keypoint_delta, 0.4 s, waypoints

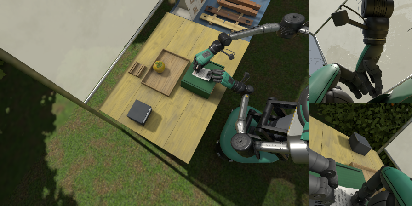R 184 908 529, -23 97 -13, -84 -26 -47, 0, tips 14 42 122, 24 48 125, 5 50 125, -10 42 58, -21 41 53. L 255 898 486, -81 43 40, 38 90 -19, 16, tips 16 -30 125, 23 -61 125, 7 -61 126, -10 -40 66, -21 -39 59. Base. Camera 1809, -9 94 33, 100 10 0

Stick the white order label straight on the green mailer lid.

R500501500500501500500501500t500509496i500498498m500495497r500500499l500501498 L499500501502505499498496501t499503500i500500500m500500500r500500500l500500500 B500500500
